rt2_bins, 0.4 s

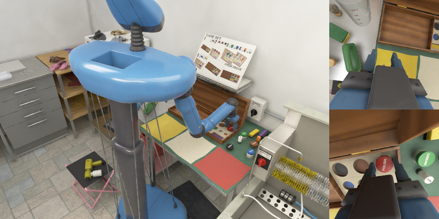R 540 -375 901, 19 -6 -98, -27 -96 0, 54. L 442 129 1027, 54 -16 -83, -28 -96 0, 44. Base. Camera -844 -687 1949, 70 44 -56, 53 -85 0

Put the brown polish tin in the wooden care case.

0 128 128 136 128 129 128 109 128 128 128 128 128 128 134 128 128 128
